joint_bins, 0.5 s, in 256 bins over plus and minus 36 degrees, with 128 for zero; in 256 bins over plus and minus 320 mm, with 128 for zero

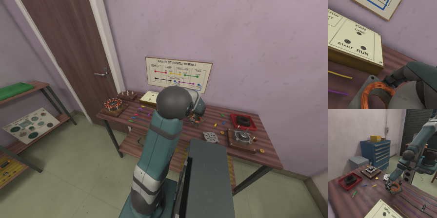R joints 107 21 110 11 13, -83 -554 66, 13 -7 -99, -46 -89 0, 81, tips 15 1 125, 21 96 126, 3 97 126. Torso joints 486. Base. Head -72 39. Camera -34 90 650, 24 -74 -63, -95 -31 0

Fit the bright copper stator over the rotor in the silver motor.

117 92 112 180 127 174 128 128 128 128 128 128 128 128 128 128 128 128 128 128 128
